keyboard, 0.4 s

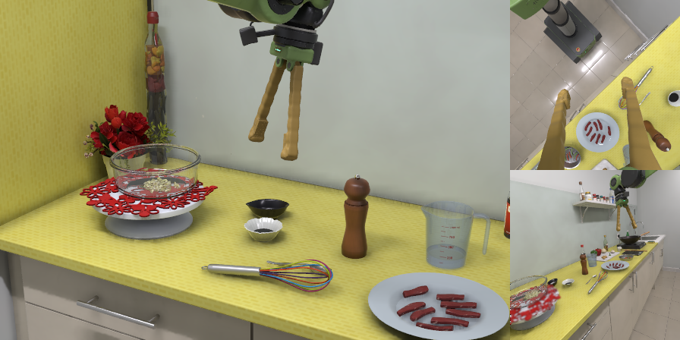R 28 402 1249, -19 97 -12, -45 2 89, 96. Camera 1631, 0 34 94, 100 0 0

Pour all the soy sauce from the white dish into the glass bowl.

> a2 f44 w86 k2 e14 j5
